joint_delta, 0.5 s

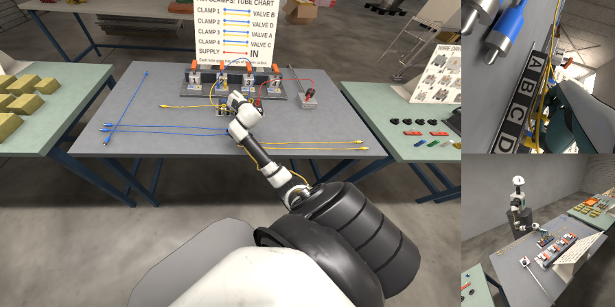R joints 13 30 105 -10 -49 -31, 557 -483 49, 40 -82 -41, 90 42 3, 1, tips 13 35 106, 18 56 109, 6 45 63, -11 43 55, -23 42 51. Torso joints 267. Base. Camera 99 -49 504, 44 -38 -81, -59 -80 6

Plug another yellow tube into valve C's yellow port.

R498499496503500502499t507520488i504480486m500500499r501500500l500500500
